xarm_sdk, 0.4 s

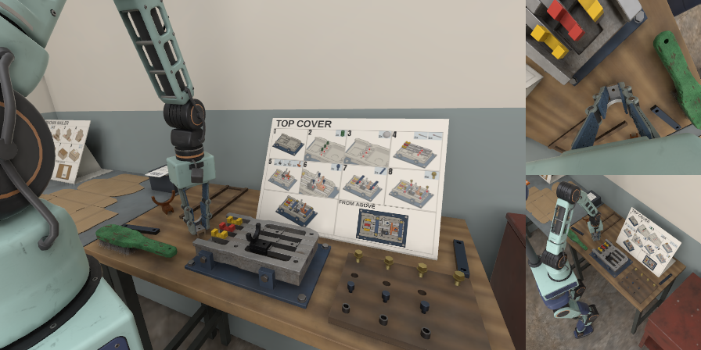R 375 231 19, 1 8 -100, -98 18 0, 25. Base. Camera 53 -311 360, 68 64 -34, 67 -74 -6
arm.set_servo_cartesian([375.1, 231.1, 19.2, 179.7, 4.6, -100.2])
arm.set_gripper_position(156)
base.move(0.0, 0.0, 0.0)

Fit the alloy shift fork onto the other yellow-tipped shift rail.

arm.set_servo_cartesian([375.2, 231.2, 19.3, 179.7, 4.6, -100.2])
arm.set_gripper_position(72)
base.move(0.0, 0.1, 0.0)
